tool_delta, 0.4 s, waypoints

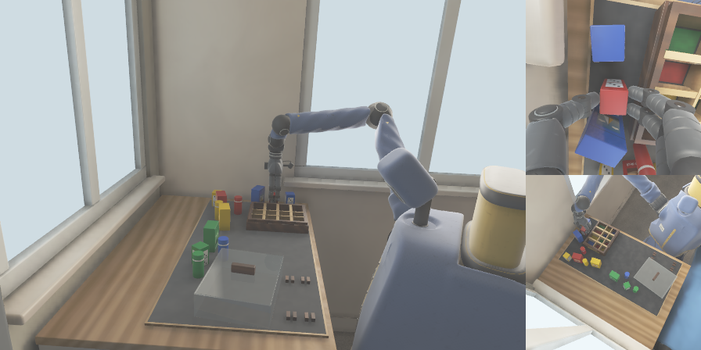R 77 593 1609, 0 100 0, 3 0 -100, 42, tips 0 -33 176, 15 32 178, -15 32 178. Base. Camera 672, 1 30 95, 100 -4 0

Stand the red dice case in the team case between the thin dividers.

R500500494499500501481t500510497i500492498m500493498 B500500500
